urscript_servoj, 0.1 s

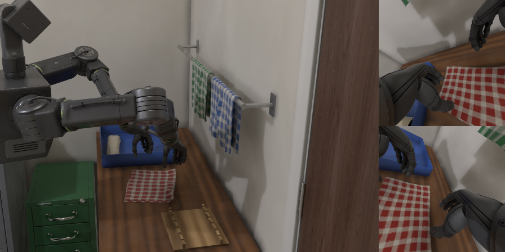R joints 104 33 -125 102 73 -32 53, 535 -69 114, -13 8 -99, 86 50 -7, 49, tips 13 8 104, 18 70 105, 3 70 105, -11 70 102, -23 73 92. L joints 101 28 -120 118 51 -70 121, 482 63 113, -3 -14 -99, -96 -28 7, 50, tips 13 -8 104, 18 -71 105, 3 -71 105, -10 -71 102, -23 -73 91. Torso joints 703. Base. Camera -103 -1432 781, 44 84 -33, 89 -46 2
servoj([1.8130, 0.5828, -2.1771, 1.7803, 1.2793, -0.5604, 0.9241]) # right
rq_move(99) # right
set_thumb([0.013, 0.008, 0.104]) # right
set_index([0.018, 0.070, 0.105]) # right
set_middle([0.003, 0.070, 0.105]) # right
set_ring([-0.011, 0.070, 0.102]) # right
set_little([-0.023, 0.073, 0.092]) # right
servoj([1.7675, 0.4917, -2.0895, 2.0628, 0.8968, -1.2293, 2.1159]) # left
rq_move(97) # left
set_thumb([0.013, -0.008, 0.104]) # left
set_index([0.018, -0.071, 0.105]) # left
set_middle([0.003, -0.071, 0.105]) # left
set_ring([-0.010, -0.071, 0.102]) # left
set_little([-0.023, -0.073, 0.091]) # left
set_torso([0.703])
set_base([0.000, 0.000, 0.0000])

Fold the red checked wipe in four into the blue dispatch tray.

servoj([1.7428, 0.5685, -2.1378, 1.6921, 1.4732, -0.4895, 0.5469]) # right
rq_move(98) # right
set_little([-0.023, 0.072, 0.092]) # right
servoj([1.7586, 0.3806, -2.1200, 2.0626, 0.9256, -1.3593, 2.3673]) # left
set_thumb([0.012, -0.008, 0.104]) # left
set_index([0.018, -0.070, 0.105]) # left
set_little([-0.023, -0.072, 0.091]) # left
set_torso([0.702])
